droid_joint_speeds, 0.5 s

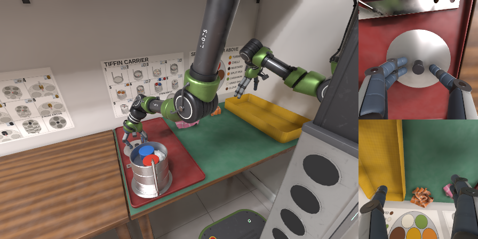R joints -17 -11 123 -44 -104 -93, 417 -202 234, 18 0 -98, -17 99 -3, 126, tips 0 -75 146, 12 74 147, -12 74 147. L joints 17 8 69 -39 -63 -103, 493 413 30, 0 -1 -100, 17 98 -1, 45, tips 0 31 145, 12 -31 147, -12 -30 147. Torso joints 768. Base. Camera -228 466 570, 80 -33 -50, -40 -92 -4

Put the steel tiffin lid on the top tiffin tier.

[0.00, 0.00, 0.00, 0.00, 0.00, 0.00, 0.00, 0.000, 0.000, 0.000, 0.000, 0.000, 0.000, 0.000, 0.000, 0.000, 0.00, 0.00, 0.00, 0.00, 0.00, 0.00, 0.74, 0.000, -0.014, -0.002, 0.000, 0.014, 0.000, 0.000, 0.014, 0.000, 0.000, 0.000, 0.000, 0.000]
